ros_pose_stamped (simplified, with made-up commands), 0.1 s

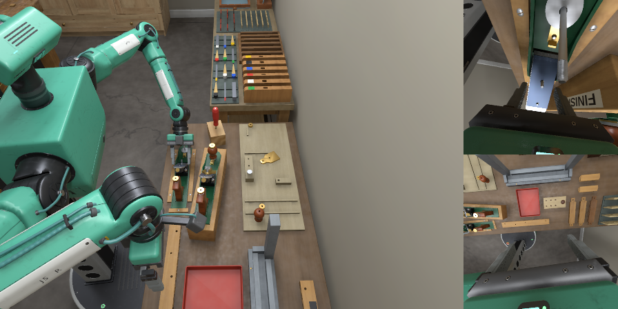R 376 -438 523, 0 0 -100, 0 -100 0, 110. L 367 183 68, -8 -70 -71, 99 -10 -1, 57. Base. Camera 497 -705 1116, 7 65 -76, 99 -12 -1
right_pose: {position: {x: 0.3764, y: -0.4381, z: 0.5226}, orientation: {x: -1.000, y: 0.000, z: 0.001, w: 0.001}}
right_gripper: {position: 0.1100}
left_pose: {position: {x: 0.3668, y: 0.1831, z: 0.0679}, orientation: {x: 0.687, y: 0.620, z: -0.284, w: 0.252}}
left_gripper: {position: 0.0572}
base: {forward: 0.0000, left: 0.0000, turn_left: 0.000}

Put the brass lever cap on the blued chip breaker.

left_pose: {position: {x: 0.3714, y: 0.2056, z: 0.0913}, orientation: {x: 0.690, y: 0.616, z: -0.283, w: 0.254}}
